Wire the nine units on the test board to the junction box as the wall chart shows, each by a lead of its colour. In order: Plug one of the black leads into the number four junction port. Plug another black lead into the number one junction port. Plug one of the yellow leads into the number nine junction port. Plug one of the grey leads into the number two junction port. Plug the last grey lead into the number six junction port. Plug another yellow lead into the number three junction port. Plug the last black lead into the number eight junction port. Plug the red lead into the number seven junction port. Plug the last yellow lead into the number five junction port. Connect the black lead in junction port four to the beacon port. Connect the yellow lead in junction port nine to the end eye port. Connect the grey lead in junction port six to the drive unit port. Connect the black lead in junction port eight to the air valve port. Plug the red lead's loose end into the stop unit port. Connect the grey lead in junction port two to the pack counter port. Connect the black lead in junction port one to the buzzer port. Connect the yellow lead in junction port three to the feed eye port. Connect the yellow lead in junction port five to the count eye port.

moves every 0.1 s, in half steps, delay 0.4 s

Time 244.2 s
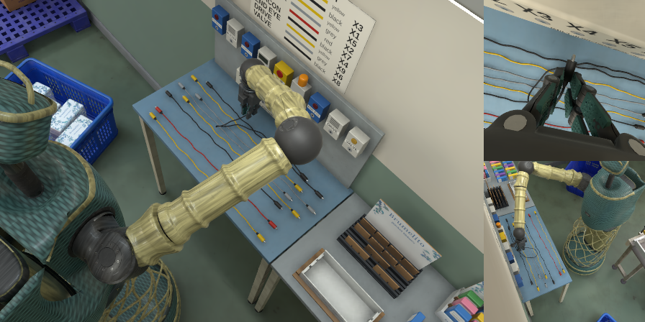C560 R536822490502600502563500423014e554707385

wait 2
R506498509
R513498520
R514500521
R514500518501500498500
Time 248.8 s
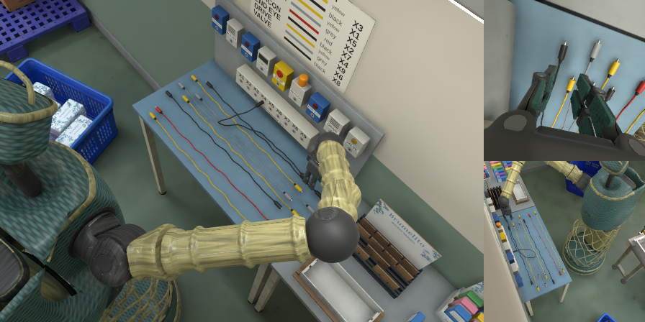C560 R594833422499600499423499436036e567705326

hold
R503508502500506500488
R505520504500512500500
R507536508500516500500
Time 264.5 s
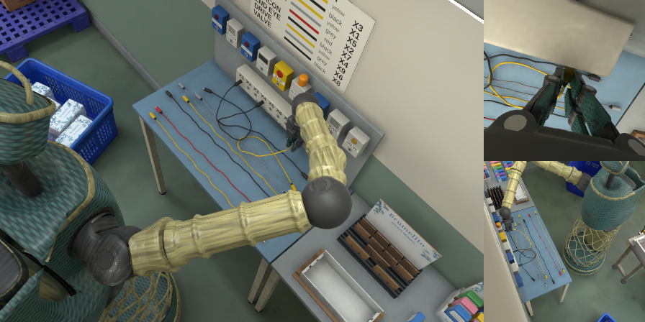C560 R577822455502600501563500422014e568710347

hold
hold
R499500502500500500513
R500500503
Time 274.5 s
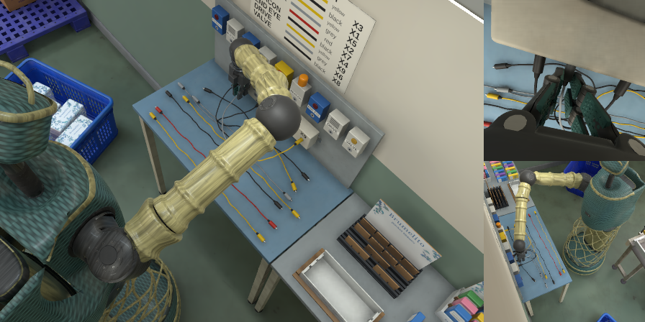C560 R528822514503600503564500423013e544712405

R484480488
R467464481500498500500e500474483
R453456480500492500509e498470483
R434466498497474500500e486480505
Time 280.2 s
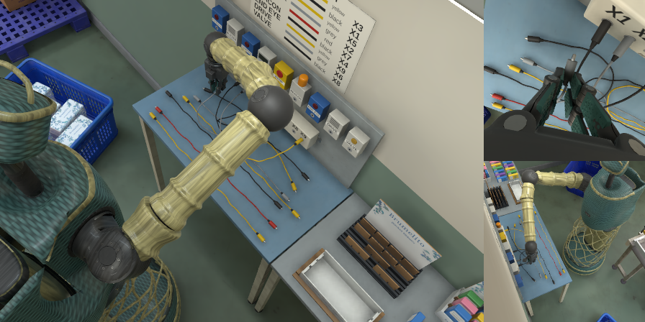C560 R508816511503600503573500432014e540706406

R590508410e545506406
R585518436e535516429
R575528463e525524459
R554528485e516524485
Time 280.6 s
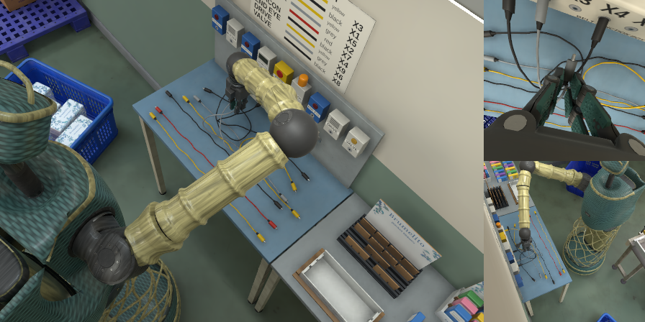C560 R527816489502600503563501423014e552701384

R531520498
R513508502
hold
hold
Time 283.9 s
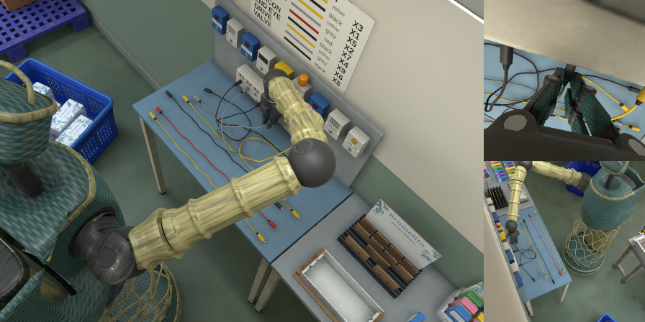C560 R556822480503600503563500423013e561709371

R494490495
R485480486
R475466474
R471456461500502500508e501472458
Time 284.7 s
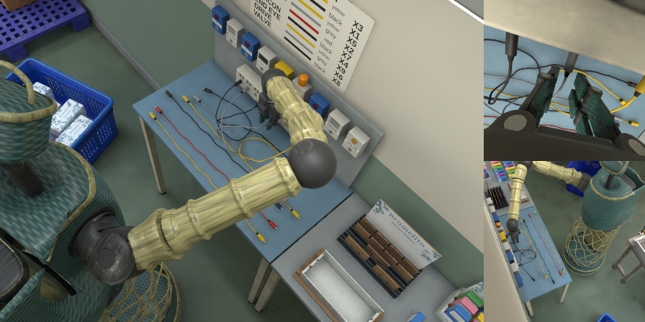C560 R553818477503600503563500423028e561706368

R533500382500574503500e506488395
R533502385499580502500e504490398
R532504389499580502500e500494403
R533510392499580502500e498500402
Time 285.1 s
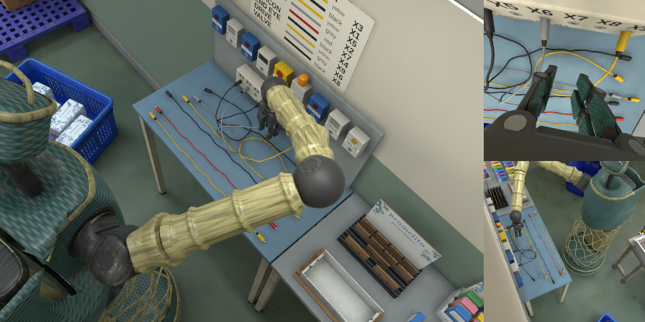C560 R553813460503600502546501411036e562700352

R534522391499582502500e497510403
R537536390499580502500e498520409
R537558400499570502500e503530422
R535574416499558502500e506536445
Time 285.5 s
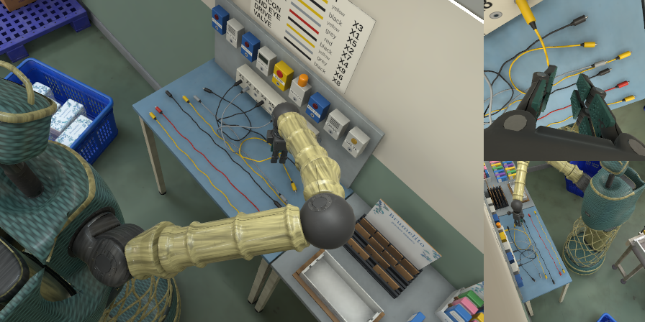C560 R560813435503600501489502401036e563698328

R528580439497538500500e510536470
R521574461497516500500e512532494
R513554480e509520504
R506530492e506512505
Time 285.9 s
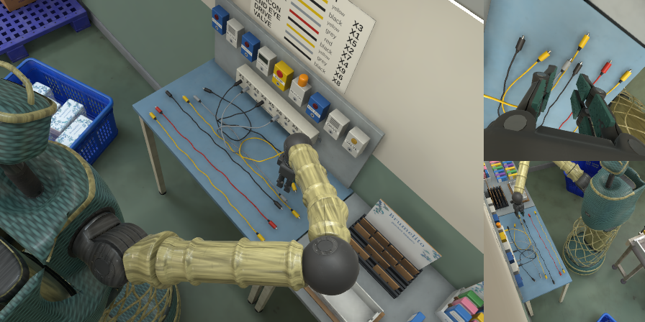C560 R568821412501600501436501423036e563703307

R501512496
hold
hold
R499500502
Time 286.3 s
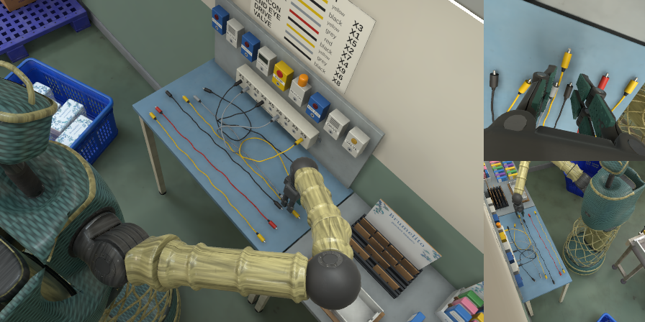C560 R573837402500600499424500436036e566710304

R499502502500502500488
R500508503500504500500
R502518504500506500500
R504536505500510500500
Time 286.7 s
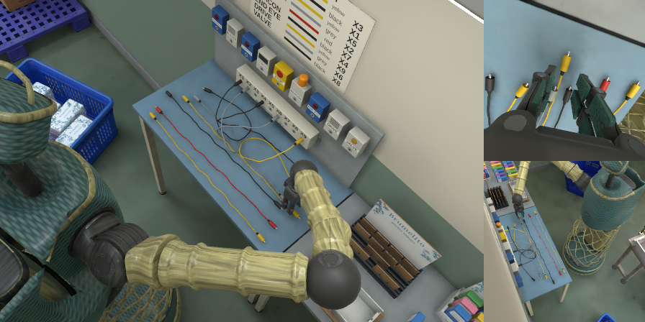C560 R573839401500600499424500435036e566711304

R506546505501512498500e511516526
R503540502e508518519
R500526500e506512512
R497512500
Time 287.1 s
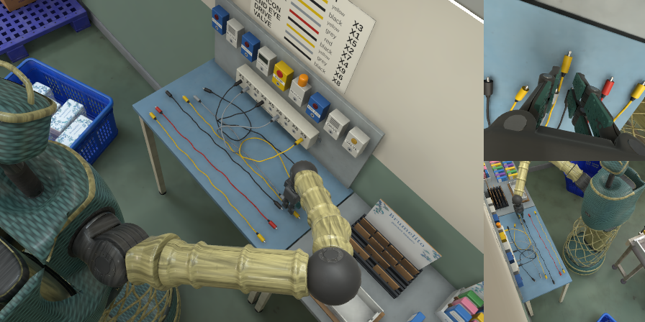C560 R574842402500600499421499438024e566711306

R497502500500500500500
hold
hold
R500500500500500500477
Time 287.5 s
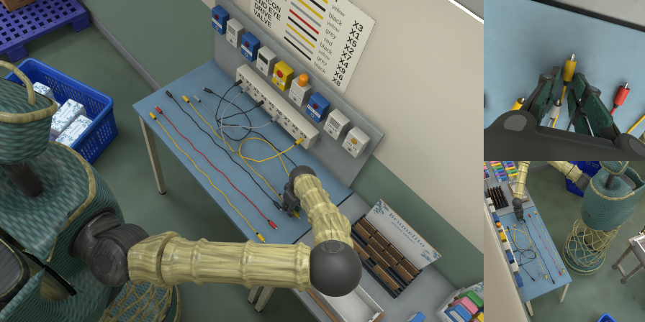C560 R575850402501600499419500442024e568714311

hold
hold
hold
hold
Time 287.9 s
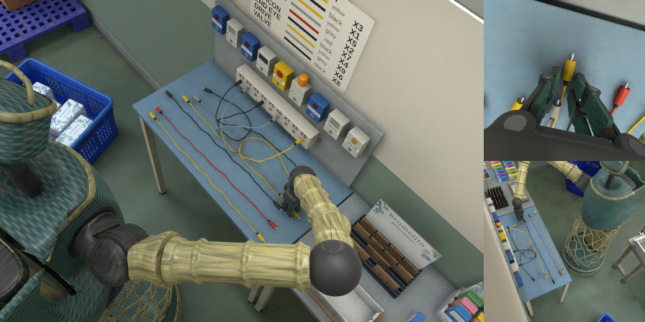C560 R575850402500600499419500442023e569714311

hold
R499486502
R499468502
R505442506e490482477
R512416517500494500500e486478475
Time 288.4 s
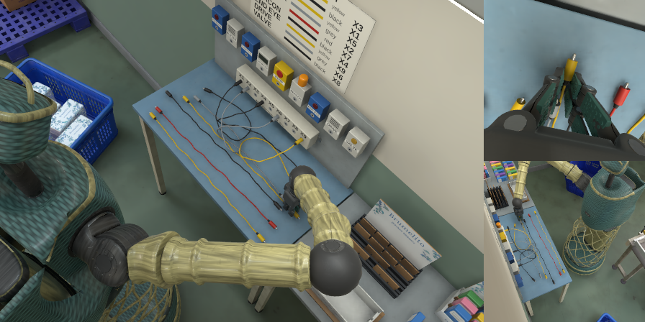C560 R575850402500600499419500442013e569714311

R518400536498468499500e486472492
R520396557498442499500e489468514
R504410575498424499500e494470538
R481432583498416499500e498476556
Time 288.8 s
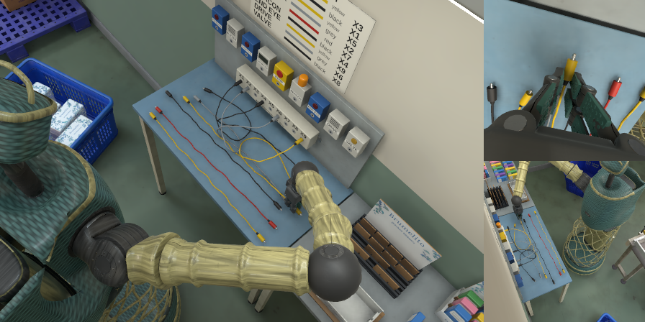C560 R576841403500600500419500441013e567712308

R461458586500414497500e501484566
R450480585500416497500e503490570
R442492584501414498500e503494577
R438498586500414500500e503498577
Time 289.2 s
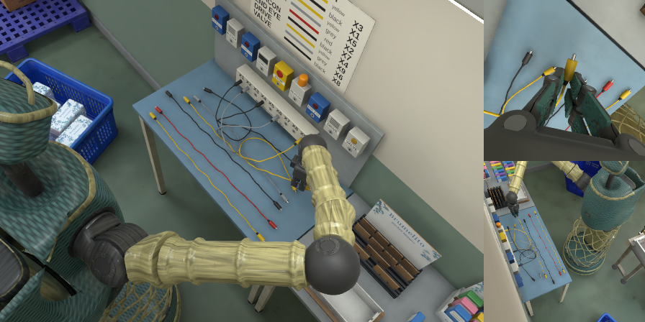C560 R578820417502600500454501411013e565705310

R431500593500418500500e500502587
R425500601501424498500e496500596
R420500605503448500500e487494605
R417500608502474501500e478492613
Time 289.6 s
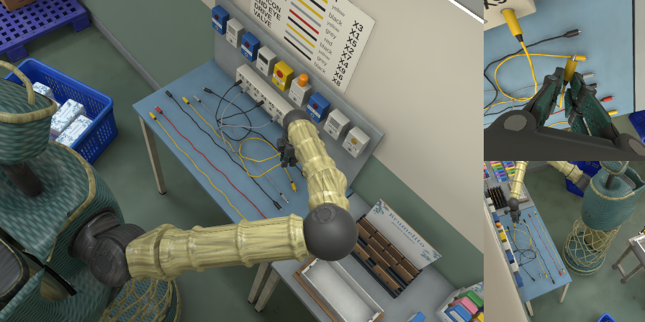C560 R567816435503600501519500402013e565702326

R417500608502490501500e471494616
R419500609e464496615
R420502610e460500615
R427506608e459508612
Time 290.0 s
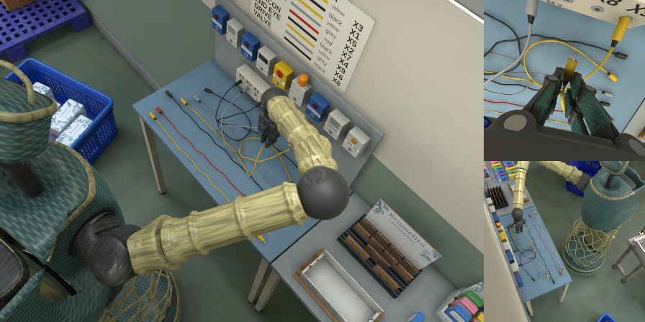C560 R550816458503600502562500421013e563701348

R452518599e466520597
R475530584e473530580
R494530558e485530554
R504520535e493520530
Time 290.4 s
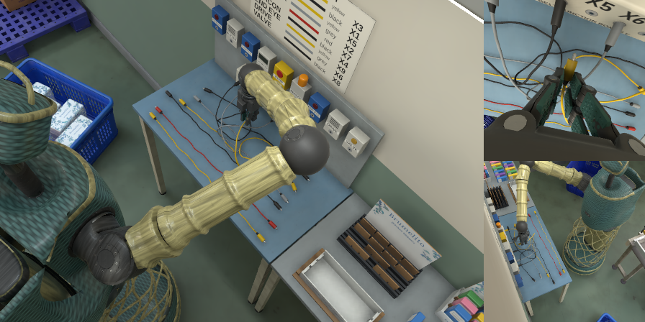C560 R533816482503600502564500423013e556700375

R505510514e497508510
Re499502502
hold
hold
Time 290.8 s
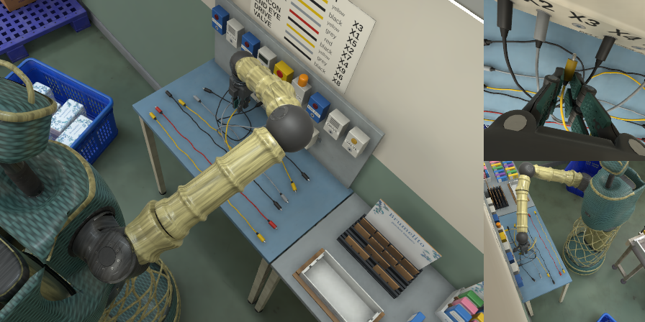C560 R528822498502600502564500423013e549706393

hold
hold
hold
hold
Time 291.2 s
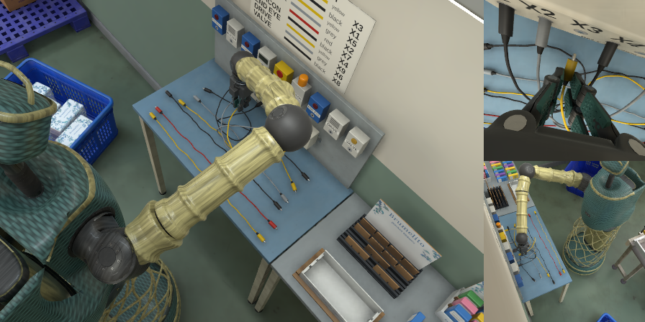C560 R528823499503600503564500423013e549707394

R501500498
hold
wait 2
R506498512
R512496521
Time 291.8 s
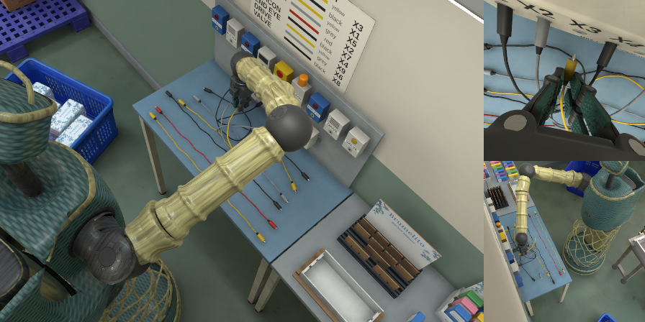C560 R529823499503600503564500423013e549707394

R514498521
R516500515e502512507
R516498512e504512505
R513498510e502508504
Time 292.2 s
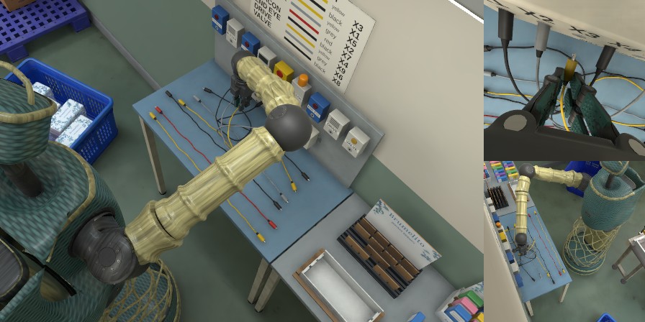C560 R530822500503600503564500423013e549707395

R512498511
R513500512
R515500514501500498500
R515500514
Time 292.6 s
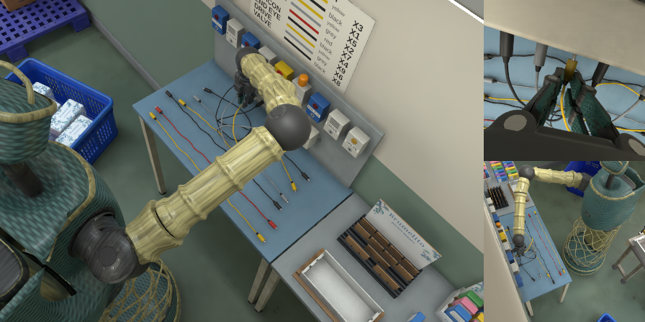C560 R533822504502600502564500423013e549710396

hold
hold
R503500502
R498500499
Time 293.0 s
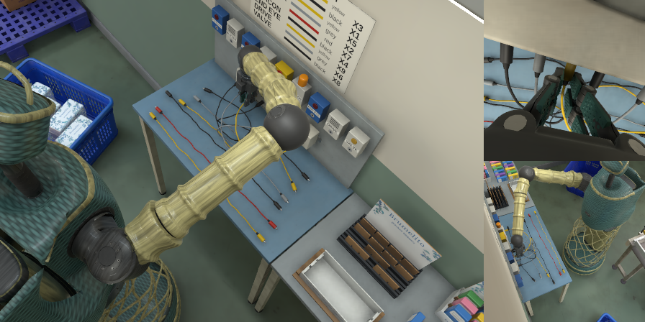C560 R535822505502600502563500423013e549711397

R497500498
hold
hold
R500500500500500500514
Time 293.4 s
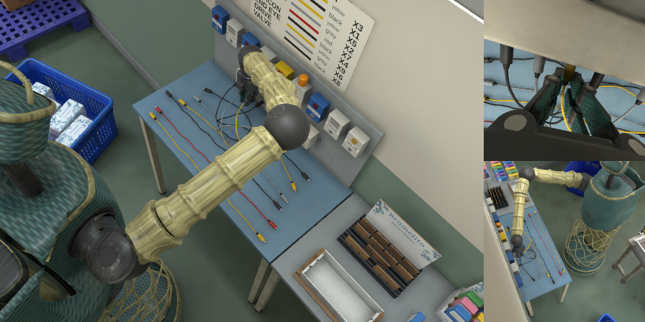C560 R535822505502600502564500423013e549711397

R502498501
hold
hold
R494492495
R484480488
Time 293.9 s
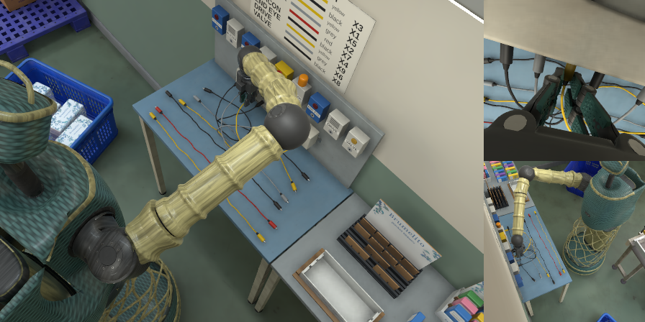C560 R535822505503600503564500423015e549710397

R469466482e499474482
R454456481500498500509e495470484
R440466497498486499500e485476504
R424480521498470499500e477492528
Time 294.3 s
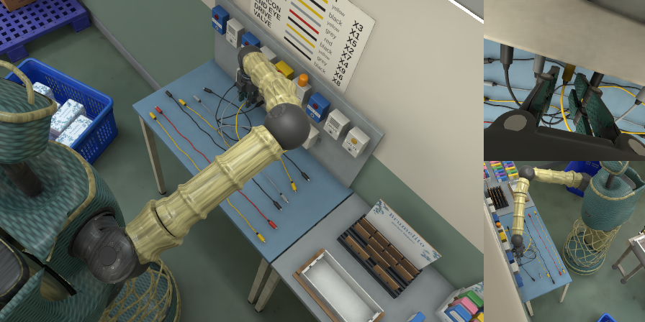C560 R534822505503600503564500423028e549709397

R406492540497452500500e473508547
R393498547497436500500e467516558
R391500543497426500500e467522558
R391504536497420500500e469526555
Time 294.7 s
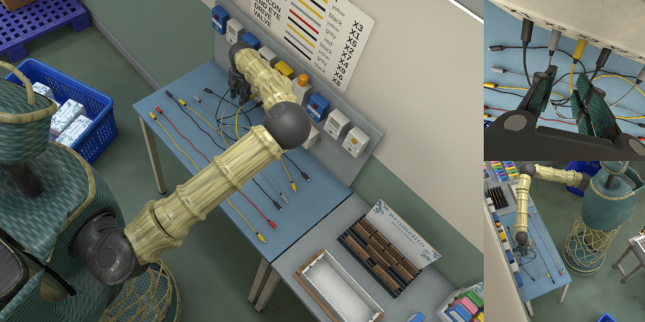C560 R525814502503600503567500426037e547703395

R393506533499420502500e469526552
R395510531499420502500e468530553
R396520532499420502500e461536559
R397536535497422500500e456544562
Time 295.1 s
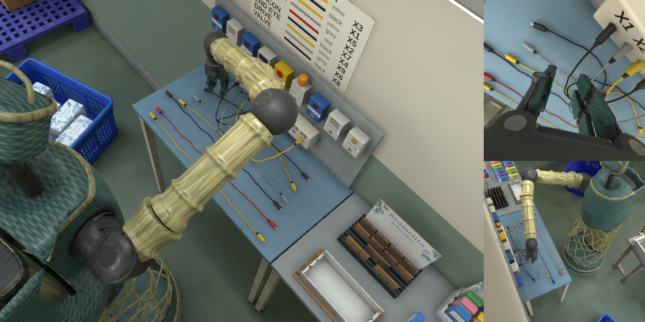C560 R503813511502600502593499464037e540706407

R404558538498430499500e454558565
R417574538500442500500e456566562
R443578530500464503500e464560548
R466572522502484501500e474552535
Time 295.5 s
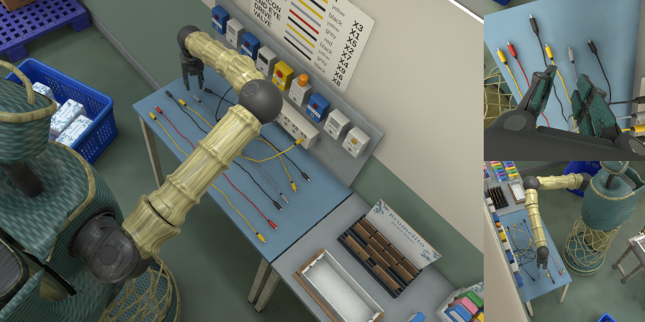C560 R479815518500600502597500525037e532713419

R485554514
R494534508
R498514503
hold
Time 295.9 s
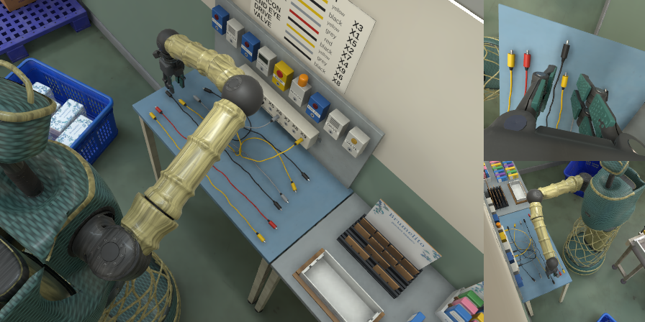C560 R461830526499600500577500563037e522726433

R501498498500500500500
hold
R500500500
R499502502500500500488
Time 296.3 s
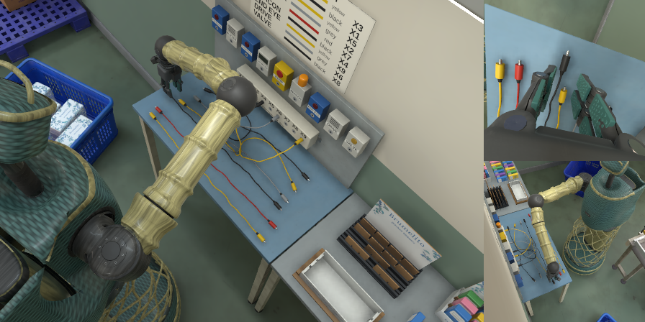C560 R459839529500600501576500565037e519732436

R497510500500494500500
R497520498500488500500
R495536496500482500500
R497548498500480500500e500534507
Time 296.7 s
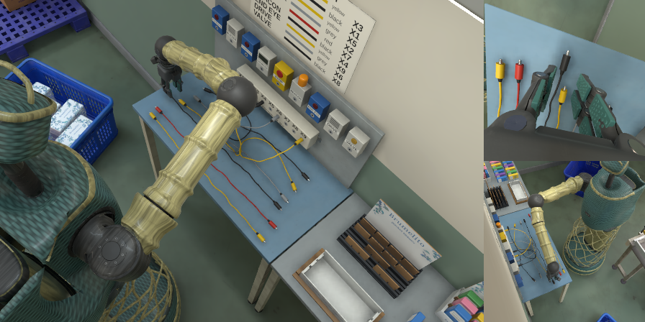C560 R459839528500600501576500565037e519732436

R498542499500486500500e501532506
R500528500
R500512500
hold
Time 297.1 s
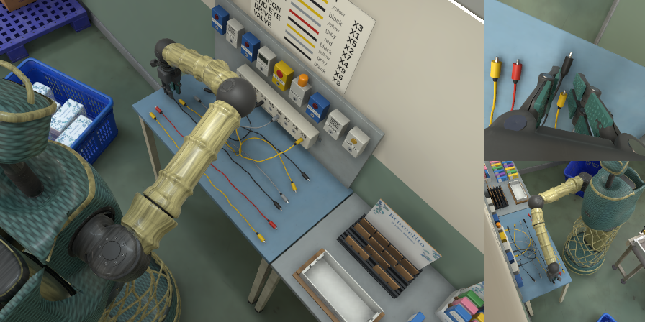C560 R458843528499600501570500571025e519735437

hold
R500498500500500500476
hold
hold
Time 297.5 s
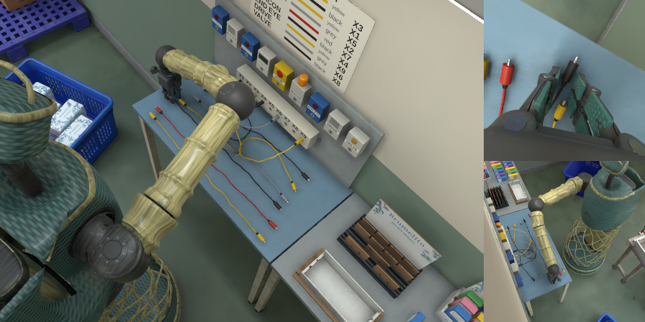C560 R458850528499600500565500576025e519739438

R500500500
hold
hold
hold
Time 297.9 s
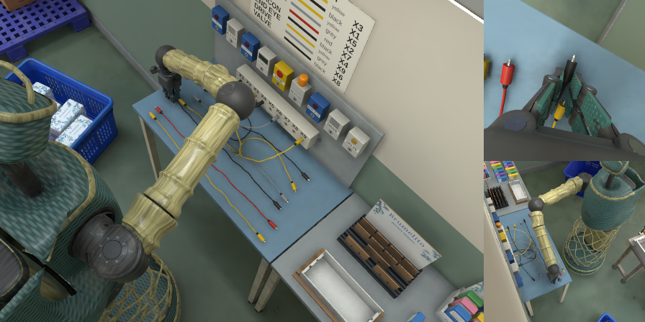C560 R458850528499600501565500576014e519739438

R500486500
R502468501
R511440508e508472489
R524418515500504500500e512464484
R548404523500524500500e514452478
R569400524500548500500e517448473
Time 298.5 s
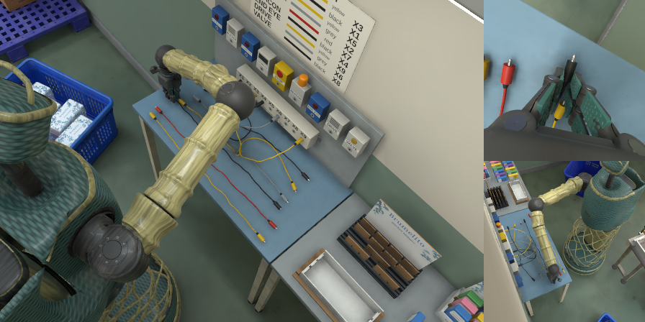C560 R458849528499600501566500576014e519738438

R586412504502568501500e531446461
R594432478502580501500e542440447
R591456451503586500500e548442439
R586478434501586498500e549446431
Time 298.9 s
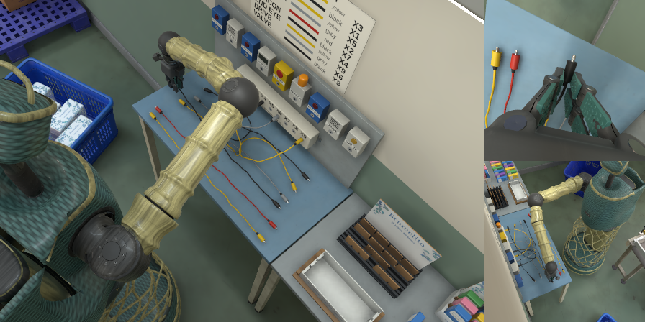C560 R464832531500600501571499570014e521730435

R581492425500586500500e546452432
R580498420500586500500e543452429
R583500415500586500500e542452424
R588500408502584501500e541456418
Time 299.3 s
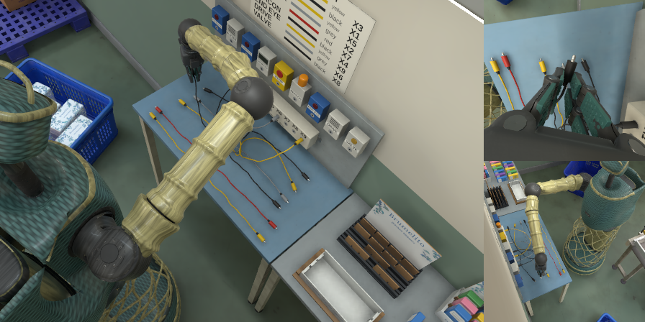C560 R484817527500600503598499519014e530717423

R592498406500570500500e543462412
R594498403500550500500e546472407
R596500404498528499500e550484403
R596500402e551494398
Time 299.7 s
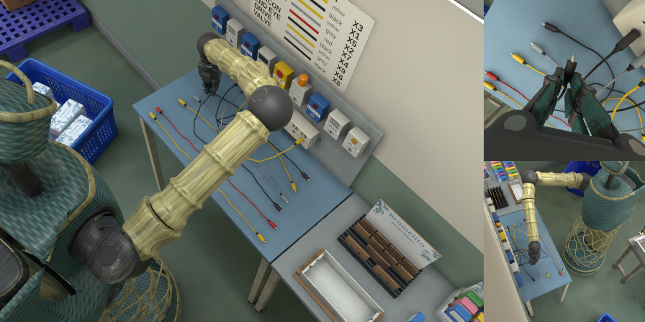C560 R502816510502600503589500454014e540706407

R596500402e547498393
R594500403e544506391
R595502406e541512391
R597506413e535516399
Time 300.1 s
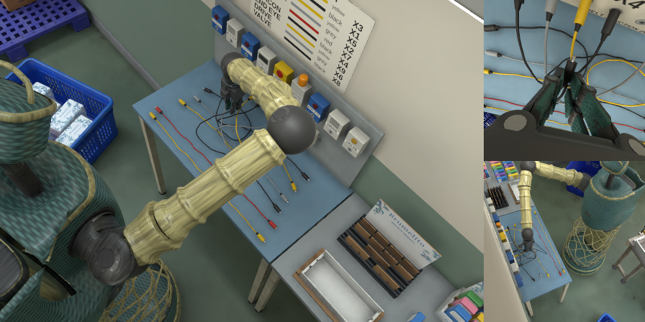C560 R523816488503600503564501423014e551700385

R593516435e528522426
R581528461e521528456
R558528486
R536520499
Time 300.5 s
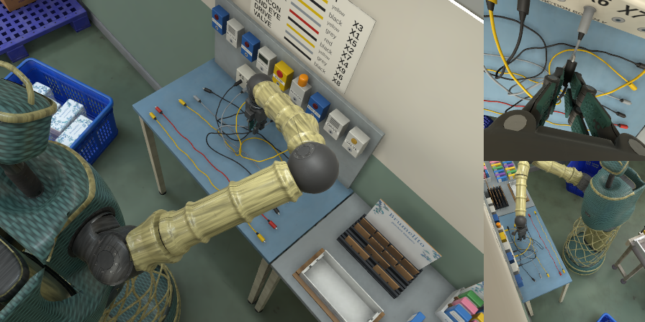C560 R544816467503600503563501422014e561701361

R513508502
hold
R499498502500500500500
hold
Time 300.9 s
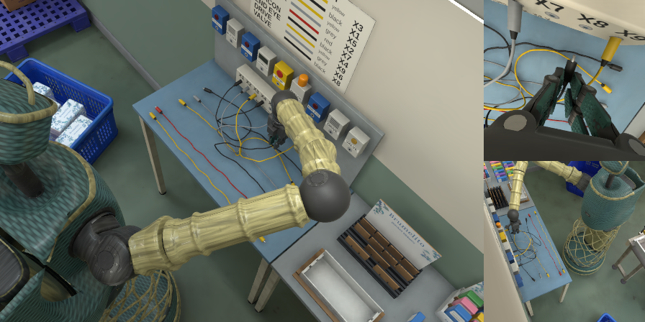C560 R562821456503600502563500423014e566707349

hold
hold
R504498511
R510498520
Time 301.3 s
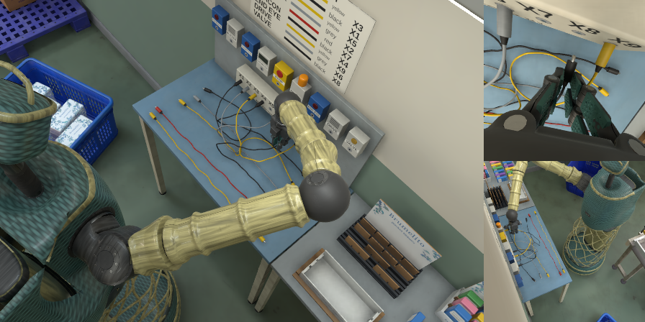C560 R564822456503600502563500423014e566707349

R514498521
R515498516
R512498511
R511498508
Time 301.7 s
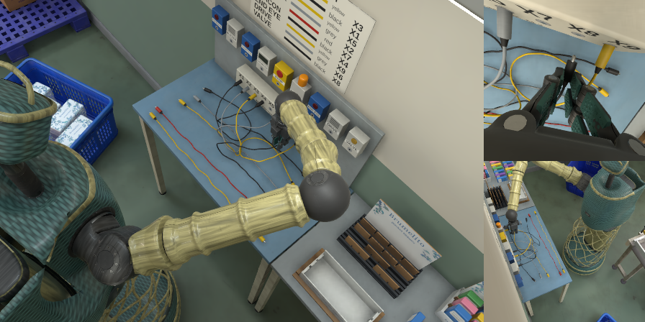C560 R564822457503600502563500423014e566707350

R512498511
R513498512e504510505
R515498514
R513500512
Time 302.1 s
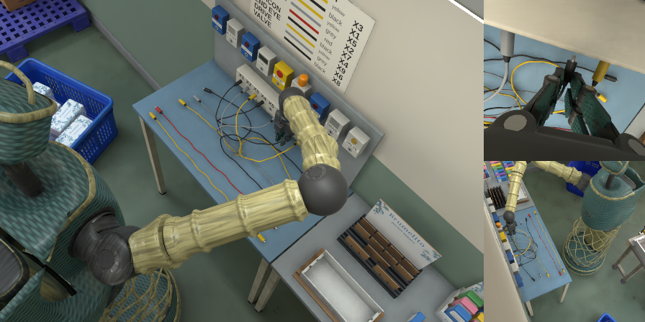C560 R568822461503600502563500423014e566708354

R510500510
hold
R502500501
R497500498
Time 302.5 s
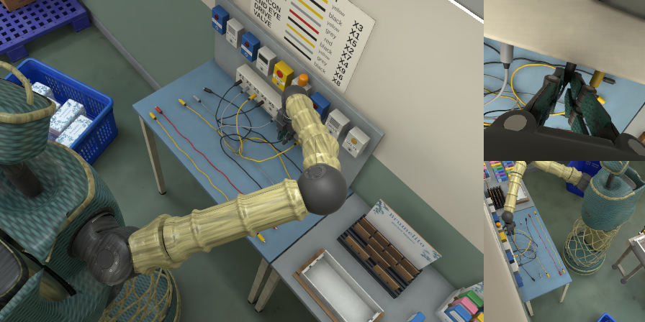C560 R570822463502600502563500423014e566710355

R495500496
hold
hold
R497500500500500500513
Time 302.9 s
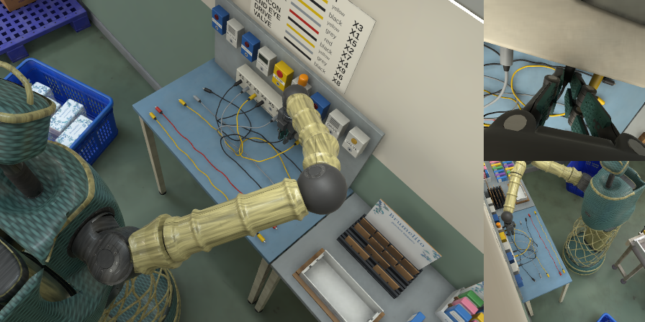C560 R570822463502600502563500423014e566710355

R500500503
hold
R500498500
R492492494
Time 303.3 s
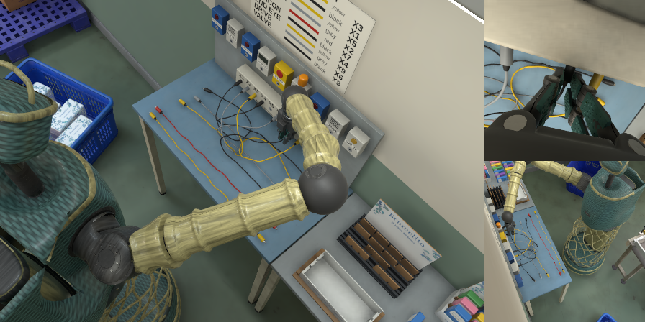C560 R570822463503600502563500423014e566709355

R484480488
R469466482
R454456481500498500509e494476475
R437464498500496500500e492480494
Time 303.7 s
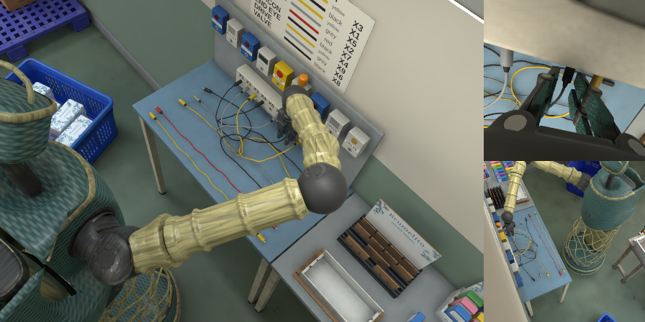C560 R570822463503600502563500423027e566709355

R423478520500492500500e486480525
R403492540499480502500e481482553
R387498551497466500500e477486568
R383500550497456500500e476492572
